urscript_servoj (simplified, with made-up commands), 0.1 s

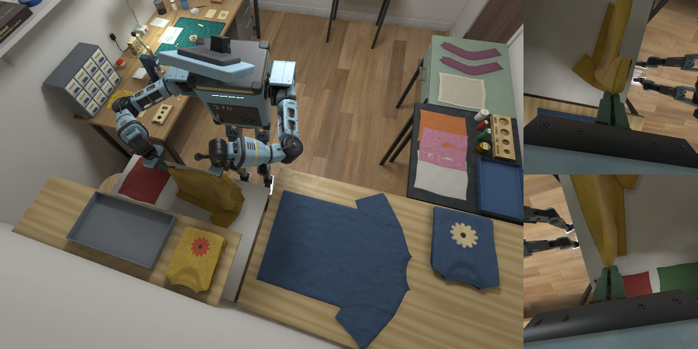R joints 86 59 -64 111 91 -95 -34, 439 -284 263, 1 17 -98, 99 -12 -1, 4. L joints 97 17 -63 91 88 -105 -24, 465 29 348, -2 -18 -98, -99 13 0, 4. Torso joints 490. Base. Camera 948 386 1382, -43 -15 -89, -18 98 -7
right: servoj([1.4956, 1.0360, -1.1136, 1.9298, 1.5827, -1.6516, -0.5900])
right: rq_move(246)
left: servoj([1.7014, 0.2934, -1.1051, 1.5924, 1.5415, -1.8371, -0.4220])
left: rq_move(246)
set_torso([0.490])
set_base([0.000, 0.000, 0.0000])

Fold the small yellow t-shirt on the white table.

right: servoj([1.4967, 1.0360, -1.1130, 1.9300, 1.5828, -1.6520, -0.5901])
right: rq_move(252)
left: servoj([1.7031, 0.2934, -1.1043, 1.5925, 1.5424, -1.8381, -0.4217])
left: rq_move(255)
